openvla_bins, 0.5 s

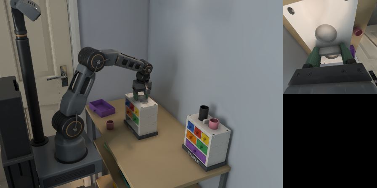R -3 14 1510, -9 84 54, -89 18 -42, 57. Base. Camera 870, 2 -91 -42

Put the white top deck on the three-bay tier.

128 125 127 128 128 128 190 128 128 128
